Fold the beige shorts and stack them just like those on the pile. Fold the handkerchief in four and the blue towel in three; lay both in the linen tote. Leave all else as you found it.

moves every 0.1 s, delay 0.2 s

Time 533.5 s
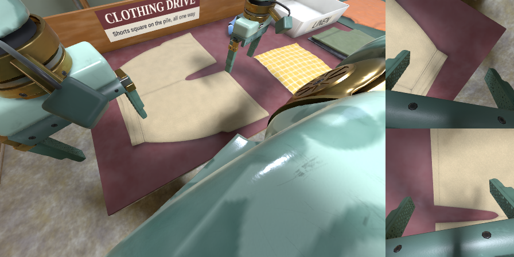C562 R540577354500600499426499433110e603510322 L464556279501600500427500432110e407493234 E457563

hold
E490492
E465472
E433448
E408429
E402424
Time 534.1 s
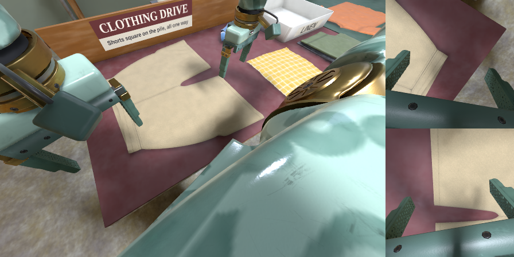C557 R526578357500600499434499425110e593511332 L460557274501600500435500424110e408494223 E451557

E418436
E448460
hold
hold
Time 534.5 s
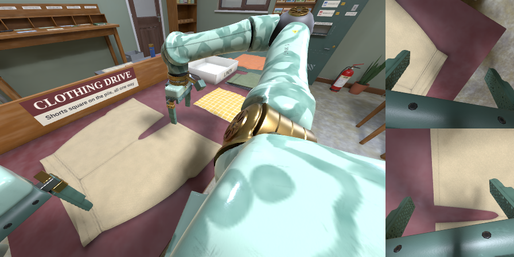C540 R480582355501600499467500406110e552515357 L449562253501600500467500406110e419499187 E429541

hold
hold
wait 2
R499492497 L495498489
R498484494 L490495478
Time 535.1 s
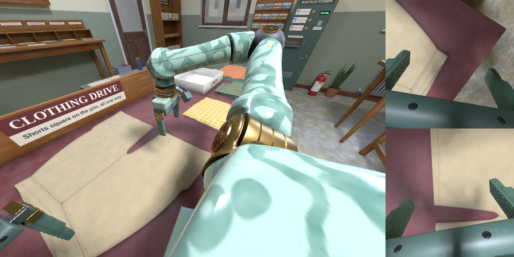C539 R478583355501600499468499405110e549516358 L449562252501600500469500405110e420499185 E428540

R497478490 L485493469
R497475489 L483493465
R496472488 L481493460
R495470488e496482492 L479492457
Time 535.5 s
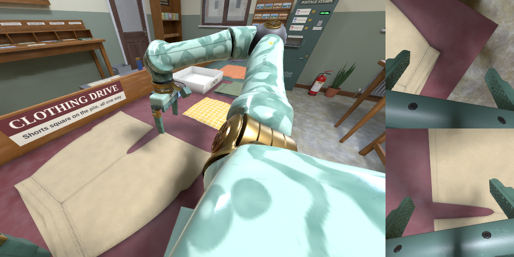C539 R477576352501600499468500405110e548511356 L444560243501600501469501405110e419499172 E428540

R495468487e496481491 L478491455
R496469487 L478491456
R496471488 L480491458
R496473489 L481492462499500501500
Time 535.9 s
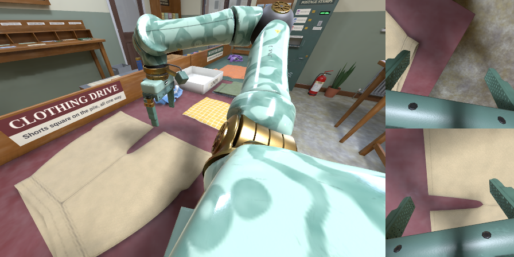C539 R475563347501600500468500405110e547502352 L434557225501600501469501405110e421503151 E428540

R497477491501500501500 L484493468
R498482493 L488495474
R499489496500500500500 L493497485
hold
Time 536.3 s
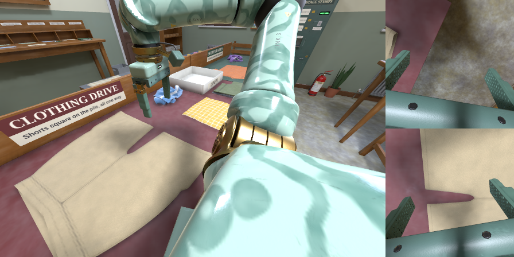C539 R473552342500600501468500405110e546495347 L426553209500600501469501405110e426507136 E428540

hold
hold
hold
hold
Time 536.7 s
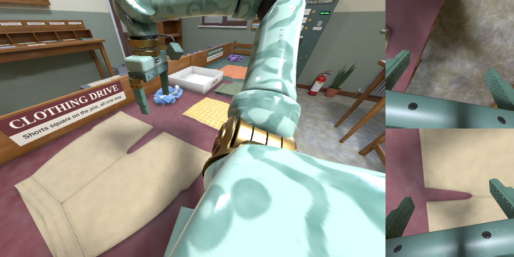C539 R472551342500600500468500405110e545494346 L425553208500600500469500405110e426507135 E428540

hold
hold
R501499499
hold
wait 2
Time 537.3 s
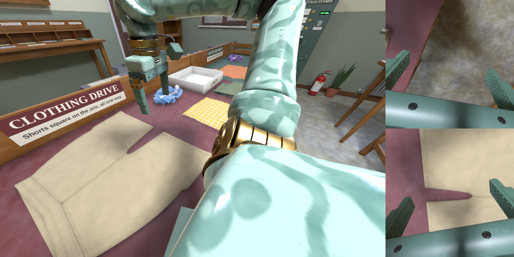C539 R473551342500600500468500405110e545494346 L425553208500600500469500405110e426507135 E428540

B499497496
B495490485
B489481469
L503498502 B483472455
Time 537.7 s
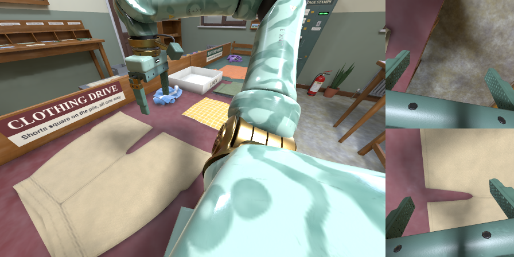C539 R473550342501600501468501405110e546494347 L425554208500600501469501405110e427507136 E428540

B479466446
B478464444
B480467447
B484473456
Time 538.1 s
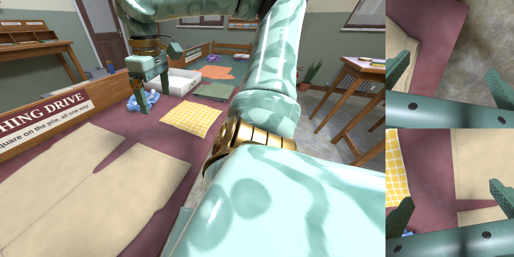C540 R473551342500600500468500405110e541494344 L425553208500600500469500405110e426507131 E428540

B488480468
B494490484
B499496496
B501495501
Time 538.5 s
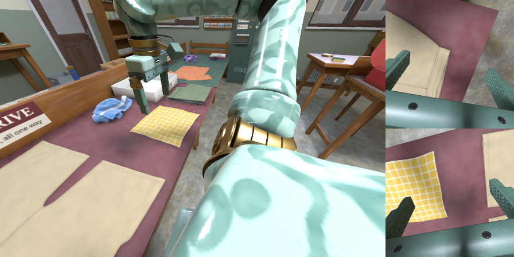C540 R472551342500600500468500405110e545494345 L425553208500600500469500405110e426507135 E428540

B500489501
B500484500
B500479500
B500474500
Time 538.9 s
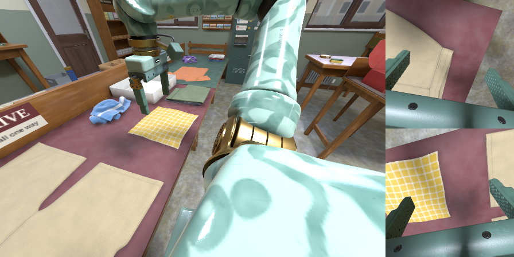C539 R473550342500600500468500405110e545494346 L425553208500600500469500405110e426507135 E428540

B500469500
B500465500
B500461500
B500458500
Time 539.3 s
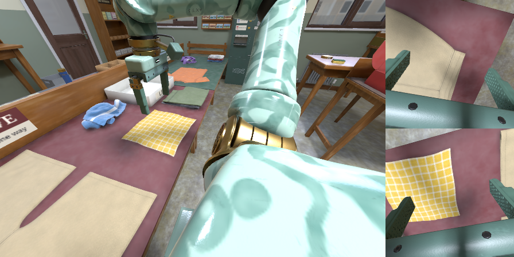C539 R473550342500600500468500405110e545494346 L425553208500600500469500405110e427507135 E428540

B500454500
B500450500
B500447499
B500444499
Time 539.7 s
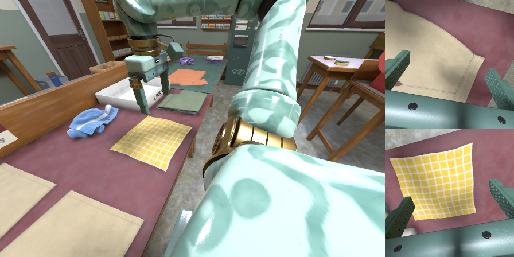C539 R473550342500600500468500405110e545494346 L425553208500600500469500405110e427507135 E428540

B500443500
B500441500
B500439500
B500438500
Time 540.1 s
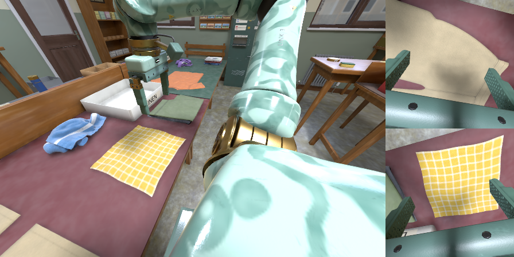C539 R473550342500600500468500405110e545494346 L425553208500600500469500405110e427507135 E428540

B500438500
B500437500
B500436500
B500437500
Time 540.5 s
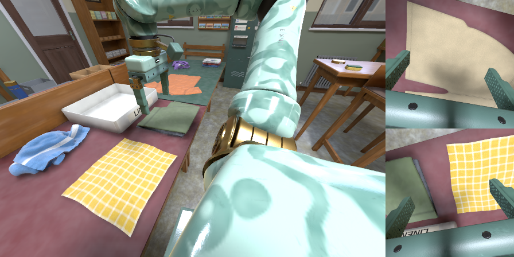C539 R473550342500600500468500405110e544494343 L425553208500600500469500405110e426507132 E428540

B500439499
B500440500
B500442500
B500445500
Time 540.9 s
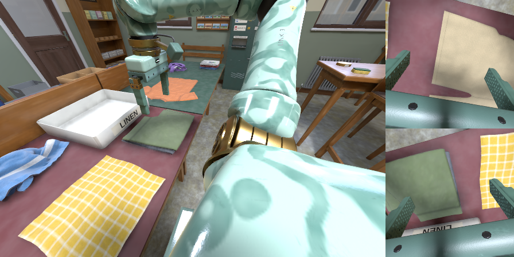C539 R473550342500600500468500405110e545494346 L425553208500600500469500405110e427507136 E428540

B500447499
B500449500
B500453500
B500457500
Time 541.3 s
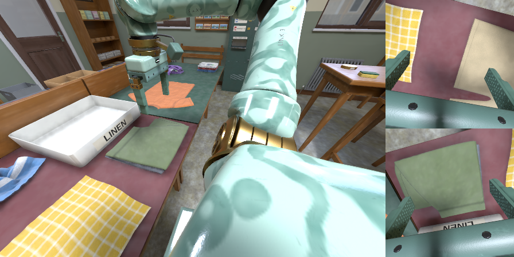C539 R473551342500600500468500405110e545494346 L425553208500600500469500405110e426507135 E428540

B500461500
B500464500
B500468500
B500474500
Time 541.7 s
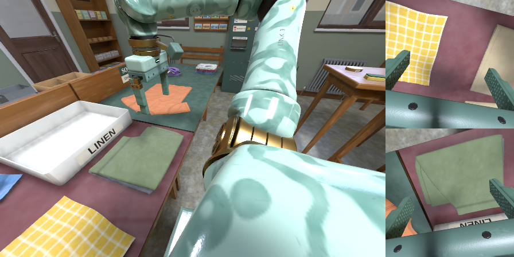C539 R473551342500600500468500405110e545494344 L425553208500600500469500405110e426507134 E428540

B500478500
B500483500
B500488500
B500493500
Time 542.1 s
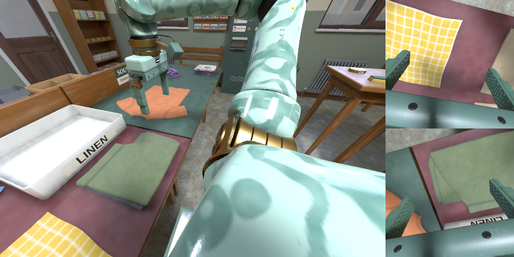C539 R473551342500600500468500405110e545494346 L425553208500600500469500405110e427507135 E428540

R500499499
hold
hold
hold
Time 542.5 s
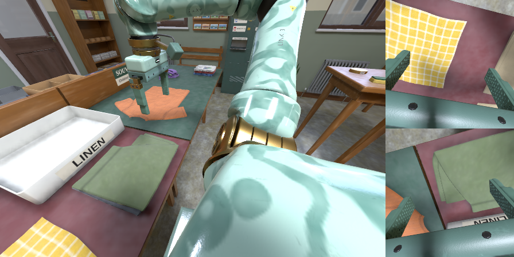C539 R473550342500600500468500405110e545494346 L425553208500600500469500405110e427507135 E428540

hold
E505500
E524501
E555502
E590503
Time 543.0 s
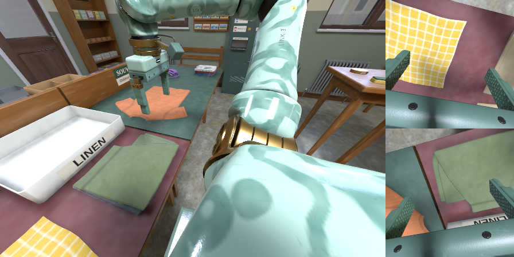C539 R475550343500600500466500406110e548494345 L425553210500600500466500406110e424507137 E429540

E619504
E636504
E640505
E628504
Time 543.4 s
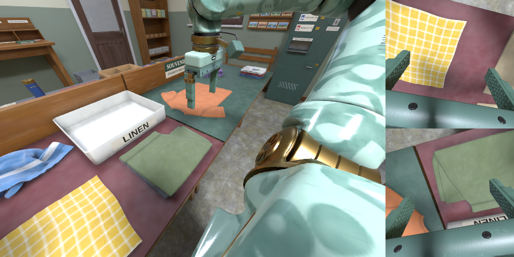C540 R524550343500600500429500429110e591493313 L422553243500600500430500429110e390507178 E455541

E604504
E568502
hold
hold
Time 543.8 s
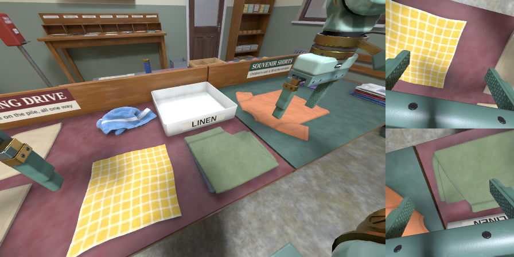C541 R572550319500600500405500470110e617493262 L435553278500600500405500470110e377507235 E482542

hold
hold
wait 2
E501501
E510513
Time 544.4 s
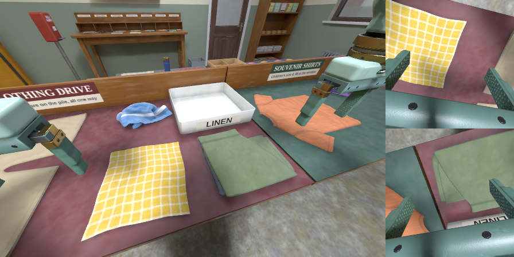C541 R576550315500600500403500475110e619493256 L437553281500600500403500474110e377507241 E485542

E528537
E548563
E557576
E550567
hold
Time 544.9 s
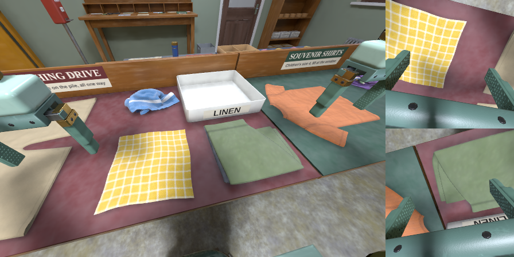C551 R585547307500600500401500487110e620491243 L444550290500600500401500486110e379504257 E492551

hold
hold
hold
hold
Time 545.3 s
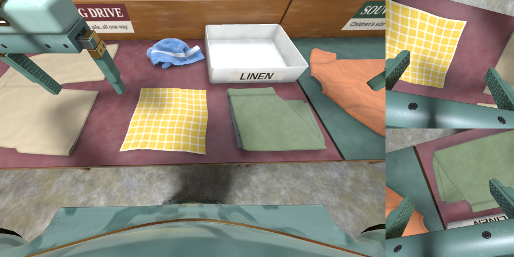C561 R594545296500600500400500501110e620488228 L452548300500600500400500500110e383502276 E500562

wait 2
B500501500
B501506501
B503512502
B505519504
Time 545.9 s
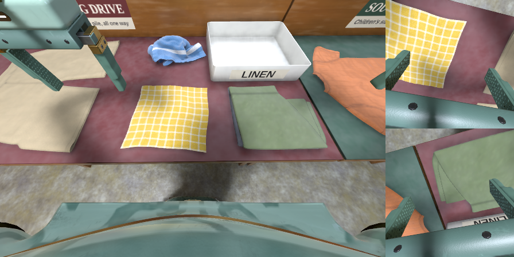C561 R594545296500600500400500501110e620488228 L452547300500600500400500501110e383502277 E500562

B506526505
B507534506
B508540507
B510546509
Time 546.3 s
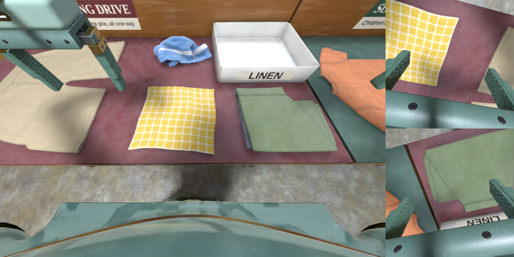C561 R594545296500600500400500501110e620488228 L452547300500600500400500501110e383502276 E500562

B511550510
B512555511
B513560511
B514564512
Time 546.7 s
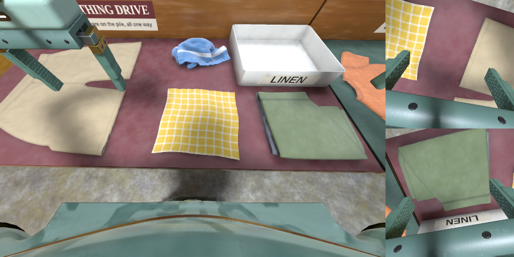C561 R594545296500600500400500501110e617488229 L452548300500600500400500501110e380502277 E500562

B514566513
B515569513
B515570513
B516573514
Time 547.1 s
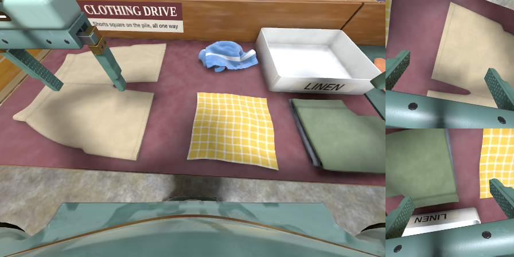C561 R594545296500600500400500501110e617488230 L452548300500600500400500501110e380502277 E500562

B516573514
B516572514
B515571513
B515570513
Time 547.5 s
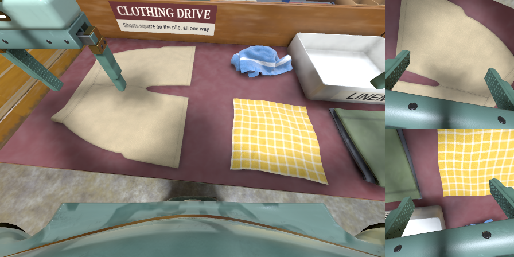C561 R594545296500600500400500501110e621488228 L452548300500600500400500501110e384502276 E500562

B514567513
B514564513
B513560511
B512556510
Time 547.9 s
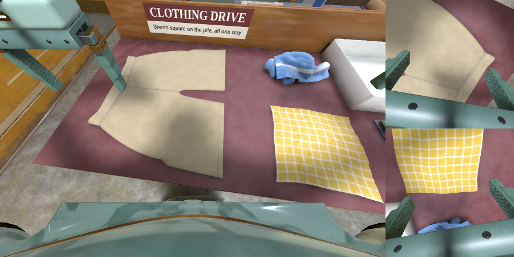C561 R594545296500600500400500501110e617488229 L452548300500600500400500501110e380502277 E500562

B511551510
B510546509
B509540508
B508534506
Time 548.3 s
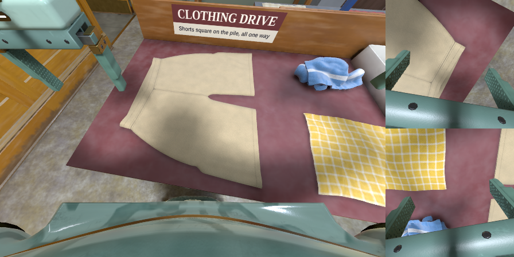C561 R594545296500600500400500501110e618488229 L452548300500600500400500501110e381502277 E500562

B506528505
B504521504
B503514503
hold
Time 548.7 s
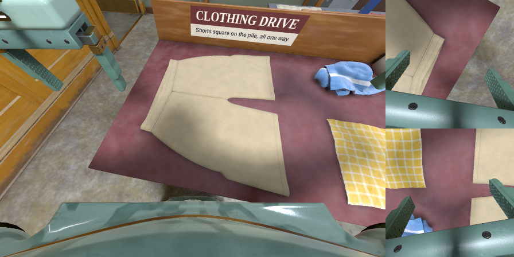C561 R594545296500600500400500501110e620488228 L452548300500600500400500501110e383502276 E500562

hold
hold
hold
hold
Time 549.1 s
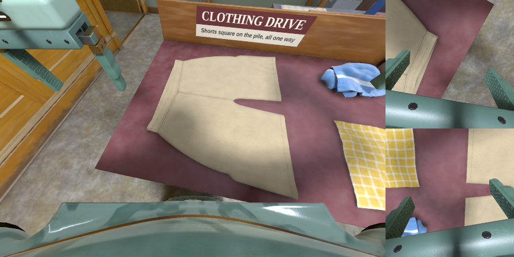C561 R594545296500600500400500501110e620488228 L452548300500600500400500501110e383502276 E500562

hold
hold
hold
R501499500
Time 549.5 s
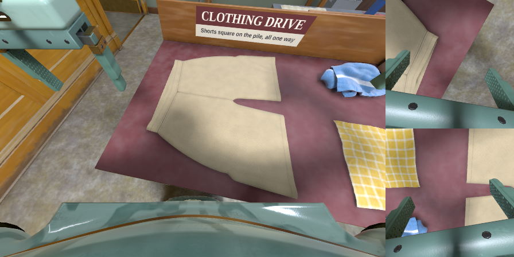C561 R594545296500600500400500501110e620488228 L452548300500600500400500501110e383502276 E500562

R505499503502502501500
R511499507505504503500
R518499512507506505500
R526500517509507506500e517526495
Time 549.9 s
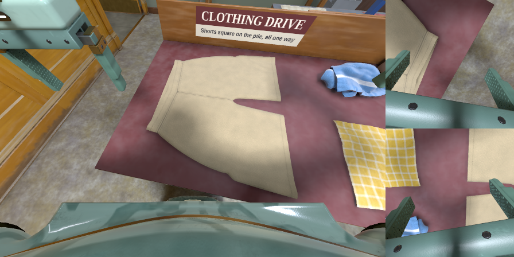C561 R597545298498600503400498504110e622490227 L452548300500600500400500501110e384502276 E500562

R532503520511509508500e521535496
R538507524512511509500e522542497
R541513527511512510500e521546502
R541520531510512510500e520552509
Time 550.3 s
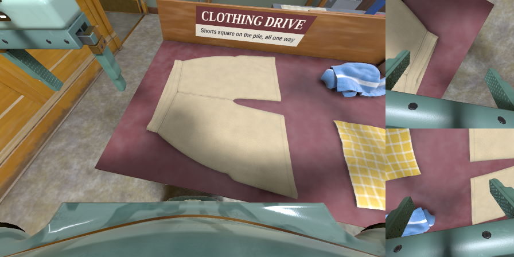C561 R610546306488598519402485515110e630504225 L452547300500600500400500501110e383502276 E500562

R537528536509512510500e517555517
R531536542508511509500e512556525
R522542548506509508500e506554535
R510545554504507506500e500551544
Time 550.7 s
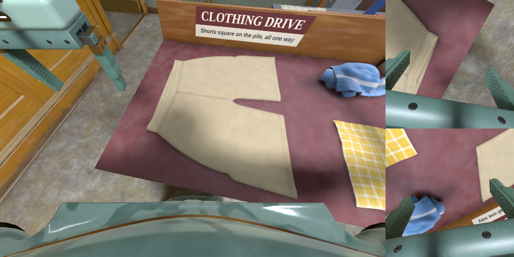C561 R625557321478591534410468528110e637527233 L452548300500600500400500501110e383502277 E500562

R498544558502505503500e492544553
R485538563501502499500e485532558
R475533563500500496500e479522560
R467523563501498492500e473514561
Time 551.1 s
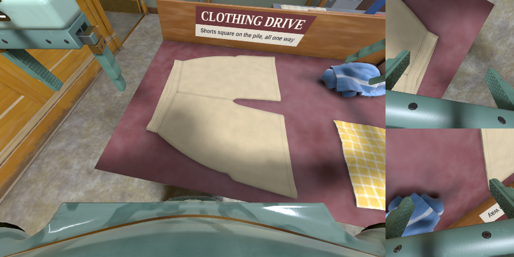C561 R626576345475589538414462533110e634545254 L452547300500600500400500501110e383502276 E500562

R464512560501497490500e469503557
R462503556502496487500e466494554
R465493550503496485500e466489546
R468486543504496485500e467485539
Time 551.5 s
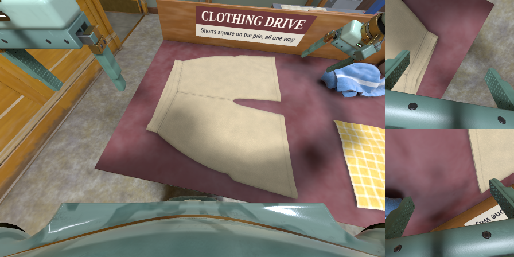C561 R611583370485592537408474529110e621547279 L452547300500600500400500501110e383502276 E500562

R472482536504497486500e469483532
R477479530504498487500e472483525
R482480523504498488500e477486519
R487484516504499491500e484489513
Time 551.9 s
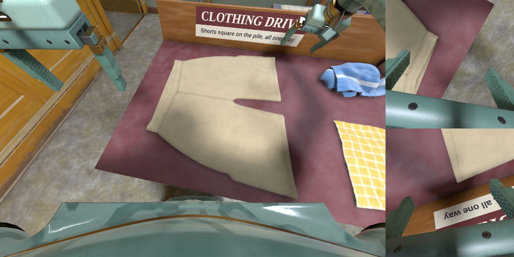C561 R599575388504591542403494523110e608540294 L452548300500600500400500501110e384502276 E500562

R492489509503499494500
R497494504
hold
hold
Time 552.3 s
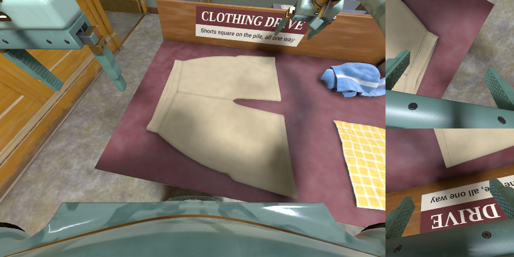C561 R596572392510589544402500521110e603537297 L452548300500600500400500501110e384502277 E500562

R500499499
R500499499500500500497 L500500499500500500497
R500500499 L502502506501500500500
R500501500500500500497 L506506516503501500497
R500503500 L509509524504502500500
